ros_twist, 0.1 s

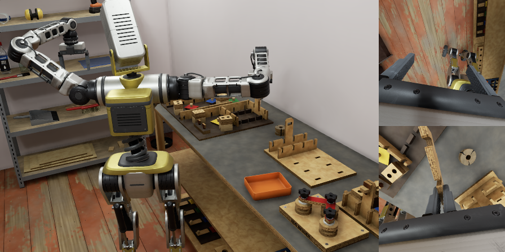R 257 -560 1056, 0 0 -100, -18 -98 0, 8. L 319 316 1221, 0 0 -100, 0 -100 0, 110. Base. Camera -1530 -288 1713, 91 4 -41, 2 -100 -6

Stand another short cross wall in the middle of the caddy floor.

right_twist: {linear: {x: -0.226, y: -0.124, z: 0.029}, angular: {x: -0.01, y: 0.01, z: -0.79}}
right_gripper: {position: 0.000}
left_twist: {linear: {x: 0.000, y: 0.000, z: 0.000}, angular: {x: 0.00, y: 0.00, z: 0.00}}
left_gripper: {position: 0.110}
cmd_vel: {linear: {x: 0.000, y: 0.000}, angular: {z: 0.00}}
